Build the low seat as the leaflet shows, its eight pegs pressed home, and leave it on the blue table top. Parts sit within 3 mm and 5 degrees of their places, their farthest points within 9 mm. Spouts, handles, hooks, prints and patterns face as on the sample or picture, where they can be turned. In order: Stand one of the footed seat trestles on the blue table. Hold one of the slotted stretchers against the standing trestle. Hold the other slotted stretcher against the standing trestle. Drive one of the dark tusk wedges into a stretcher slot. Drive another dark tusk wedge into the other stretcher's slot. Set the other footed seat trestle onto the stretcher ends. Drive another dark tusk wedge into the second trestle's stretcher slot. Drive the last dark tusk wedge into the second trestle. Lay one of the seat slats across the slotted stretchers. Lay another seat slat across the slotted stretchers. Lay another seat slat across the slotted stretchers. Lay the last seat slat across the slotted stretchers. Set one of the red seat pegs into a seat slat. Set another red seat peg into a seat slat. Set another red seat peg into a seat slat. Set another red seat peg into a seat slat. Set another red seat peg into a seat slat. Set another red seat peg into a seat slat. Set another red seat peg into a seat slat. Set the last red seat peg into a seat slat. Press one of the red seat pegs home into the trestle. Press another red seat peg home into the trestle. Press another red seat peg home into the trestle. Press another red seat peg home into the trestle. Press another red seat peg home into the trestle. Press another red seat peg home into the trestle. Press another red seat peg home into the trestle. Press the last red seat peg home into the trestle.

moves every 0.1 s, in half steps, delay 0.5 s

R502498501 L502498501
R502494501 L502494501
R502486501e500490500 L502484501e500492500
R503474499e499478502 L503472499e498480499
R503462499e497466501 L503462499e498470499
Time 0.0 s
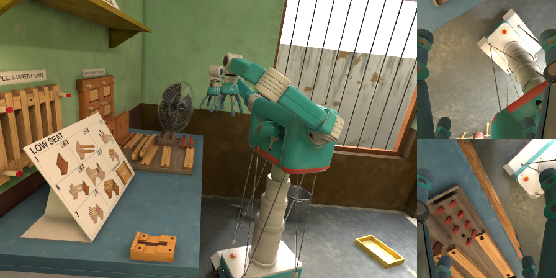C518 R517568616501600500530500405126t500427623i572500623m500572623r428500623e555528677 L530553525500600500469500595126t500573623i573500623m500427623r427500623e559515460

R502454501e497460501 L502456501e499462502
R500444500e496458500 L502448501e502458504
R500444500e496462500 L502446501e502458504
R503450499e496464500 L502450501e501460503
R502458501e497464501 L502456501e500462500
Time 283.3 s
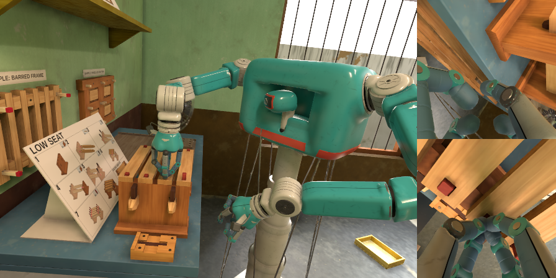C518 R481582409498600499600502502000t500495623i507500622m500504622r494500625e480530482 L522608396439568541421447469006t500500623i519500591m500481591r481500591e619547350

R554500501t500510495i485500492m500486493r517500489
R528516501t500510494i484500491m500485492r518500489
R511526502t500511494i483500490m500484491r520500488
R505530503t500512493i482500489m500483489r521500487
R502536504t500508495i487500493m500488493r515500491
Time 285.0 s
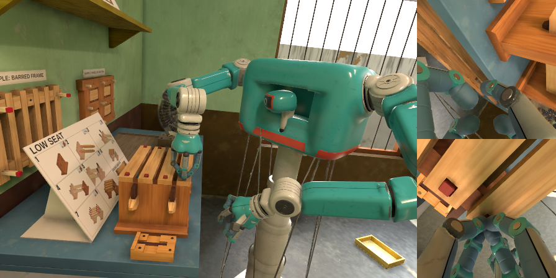C518 R494582409498600499600502501000t500493623i507500622m500505622r493500626e481532481 L522608396439568541421447469006t500500623i519500591m500481591r481500591e619547350

Rm500490496r514500493
Rt500508496i488500495m500490495r514500491
Rt500509495i487500493m500488493r516500490
Rt500510495i486500493m500487493r517500489
R501512503501500498500t500508496i488500494m500489494r514500491
R500522504t500504498i493500497m500494497r509500495
R501532506i494500497
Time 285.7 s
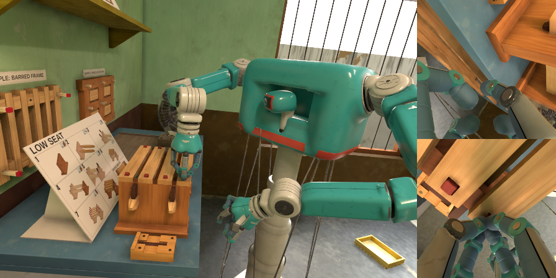C518 R494582409498600499600502501000t500494624i508500623m500505623r493500626e481531481 L522608395439568541421448469006t500500623i519500591m500481591r481500591e619547350

R500540507504500498500m500495497
R500542507t500508496i489500495m500490495r514500492
R497500498500500500500r515500493
Rt500507496i490500496m500491496
Ri489500495m500490495r514500492
Rt500508495i488500494m500489494r515500491
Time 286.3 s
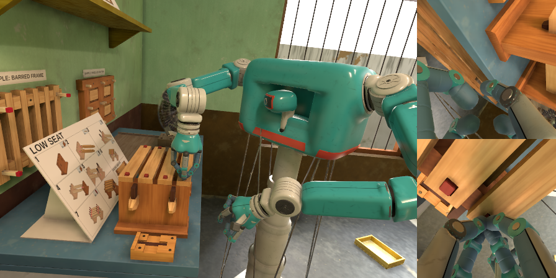C518 R494582409498600499600502501000t500494624i507500623m500505623r492500626e481531481 L522608396439568541421447469006t500500623i519500591m500481591r481500591e619547350

Rt500509495i486500493m500487493r517500490
Rt500510494i485500492m500486492r518500489
R501510503t500509495i486500493m500487493r517500490
R502520504501500498500t500504497i493500497m500494497r509500494
R503532507503500499500i494500497
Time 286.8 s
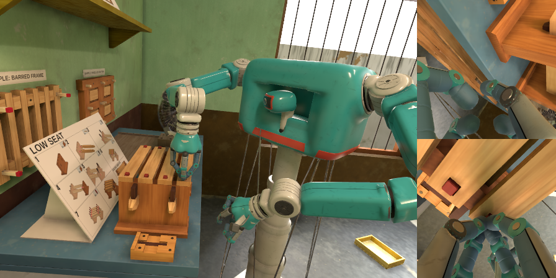C518 R494582409498600499600502501000t500494624i507500623m500505623r493500626e481531481 L521608395439568541421448469006t500500623i519500591m500481591r481500591e619547350

R503540507m500495497
R502542508504500498500t500505498r509500495
R498500499500500500500t500507497i491500497m500492497r513500493
Rr514500494
Rt500508496i489500495m500490495r514500492
Rt500509495i487500494m500488494r516500491
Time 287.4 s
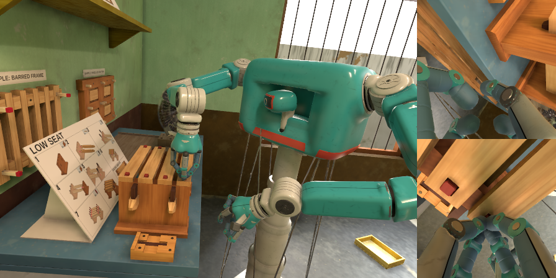C518 R494582409498600499600502501000t500494623i507500623m500505623r492500625e481531481 L522608396439568541421447469006t500500623i519500591m500481591r481500591e619547350

Ri486500493m500487493r517500490
Rt500511494i484500492m500485492r519500489
R499512502501500498500t500509495i487500493m500488493r516500490
R500524504t500504498i494500497m500494497r509500495
R501534506503500499500m500495497
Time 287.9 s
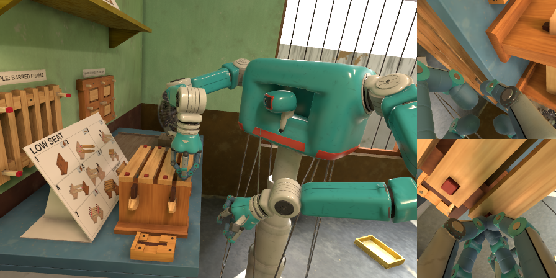C518 R494582409498600499600502501000t500494623i507500623m500505623r493500625e481531481 L522608395439568541421448469006t500500623i519500591m500481591r481500591e619547350

R500542507504500498500
R498544506t500513492i483500490m500483490r521500486
R497498498500500500500t500516490i478500487m500479487r526500482
Rt500514492i481500490m500482490r524500486
Rt500510494i484500492m500485492r519500489
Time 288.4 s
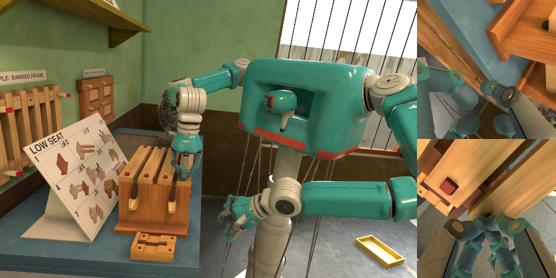C518 R494582409498600499600502501000t500494624i507500623m500505623r492500625e481531481 L522608395439568541421447469006t500500623i519500591m500481591r481500591e619547350

Rt500511494i483500491m500484491r520500488
Rt500513492i481500489m500482489r522500485
Ri481500488m500482488
R502488501t500506496i491500495m500492495r512500492
R502460501t500504497i495500497m500495497r508500495
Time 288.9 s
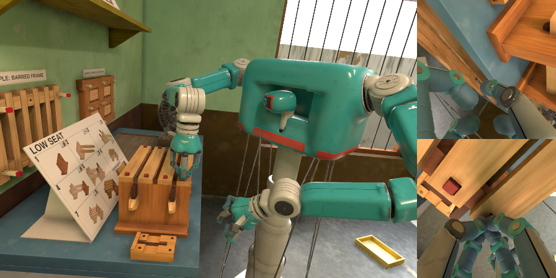C518 R494582408498600499600502501000t500495623i507500623m500504623r493500625e481531481 L521608395439568541421448469006t500500623i519500591m500481591r481500591e619547350

R491434506500496500500t500498500i501500500m500502500r502500498
R477424518500488500500t500472506i527500506m500528507r475500505
R460430529500480500500t500448504i556500503m500553505r445500502
R443434538500472500500t500440499i562500498m500563499r440500499
R436438542502468501500t500457494m500548494r453500493e468454544
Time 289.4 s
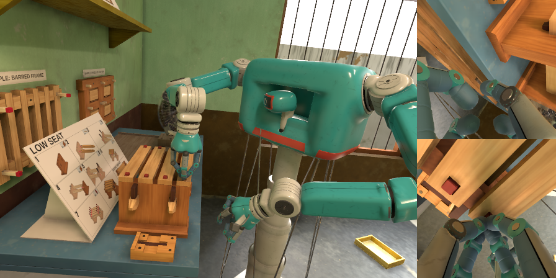C518 R494580408498600499600502501000t500494623i507500623m500505623r493500625e481531481 L521608395439568541421448469006t500500623i519500591m500481591r481500591e619547350

R435438544502466501500t500478494e470444545
R436438545500468500500
R435440547500468500500i503500499m500504498r496500498e477450544
R433442546502468501500e483450541
R433440546502468501500i499500500e487456539
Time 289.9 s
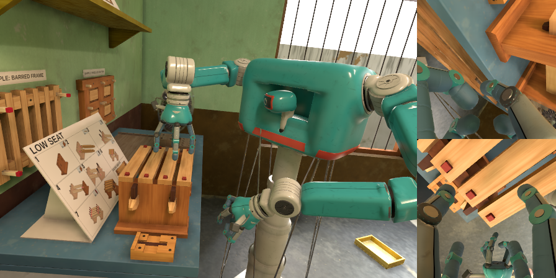C518 R483562415498600499598502518102t500440628i559500628m500556629r443500629e475521486 L522608395439568541421448469006t500500623i519500591m500481591r481500591e619547350

R435438544500466500500i499500500e490450534
R436440545500466500500e493452533
R441444541502470501500m500499500e497462527
R453456534502476501500e499470516
R470472521500484500500e500480512
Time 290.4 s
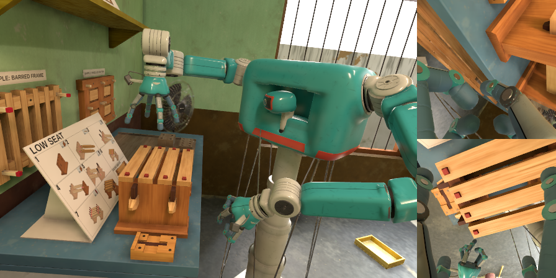C518 R465547427498600500588501547126t500427623i574500623m500573623r427500623e468507498 L522608395439568541421448469006t500500623i519500591m500481591r481500591e619547350

R486484510e500490507
Re500496500
hold
hold
hold
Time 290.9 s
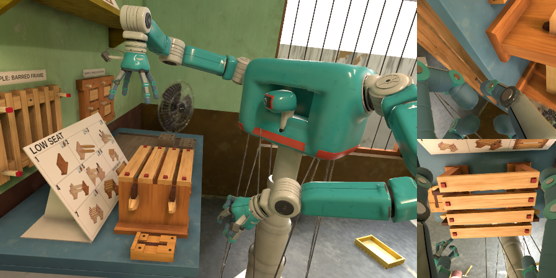C518 R449533437499600501573500569126t500427623i573500623m500572623r427500623e467496506 L522608395439568541421448469006t500500623i519500591m500481591r481500591e619547350

hold
R504498500
hold
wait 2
Lt500503502i501500504m500499504r499500504
Lt500521507i508500518m500492518r492500518
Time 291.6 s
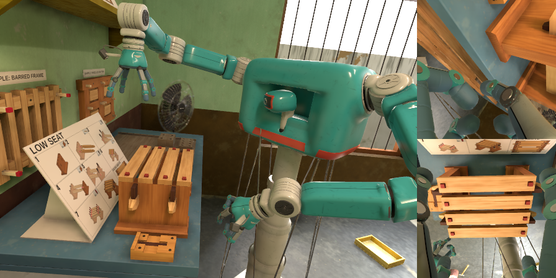C518 R448532438499600501572500570126t500427623i573500623m500572623r427500623e467494507 L522608395439568541421448469006t500500623i519500591m500481591r481500591e619547350

Lt500544507i528500531m500471531r472500531
Lt500559501i542500529m500457529r458500529
Lt500551494i545500515m500454515r455500515
Lt500532493m500470503
Lt500516494i515500498m500485498r485500498
hold
Lt500503499
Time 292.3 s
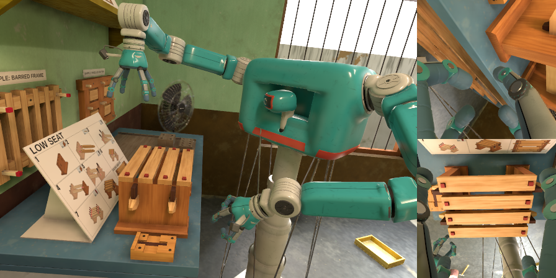C518 R448532438499600501572500570126t500427623i573500623m500572623r427500623e467494507 L522608395439568541421448469049t500529631i533500615m500467615r467500615e619547350

Lm500499500
Li501500500
hold
hold
hold
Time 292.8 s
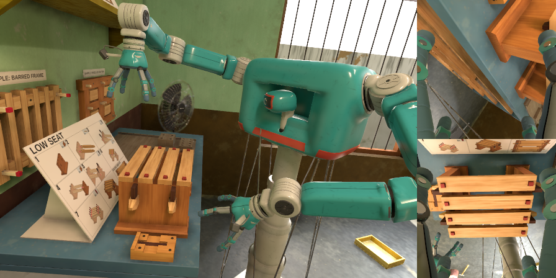C518 R448532438499600501572500570126t500427623i573500623m500572623r427500623e467494507 L522608395439568541421448469126t500572623i572500623m500428623r428500623e619547350

hold
hold
hold
hold
hold
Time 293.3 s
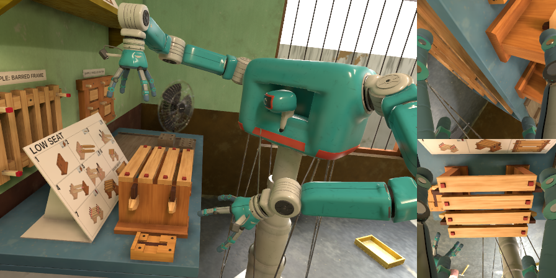C518 R448532438499600501572500570126t500427623i573500623m500572623r427500623e467494507 L522608395439568541421448469126t500573623i573500623m500427623r428500623e619547350

hold
hold
hold
hold
hold
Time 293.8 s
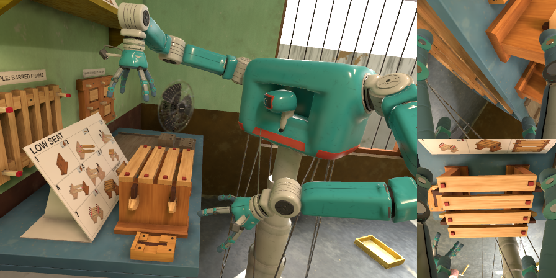C518 R448532438499600501572500570126t500427623i573500623m500572623r427500623e467494507 L522608395439568541421448469126t500573623i573500623m500427623r428500623e619547350

done
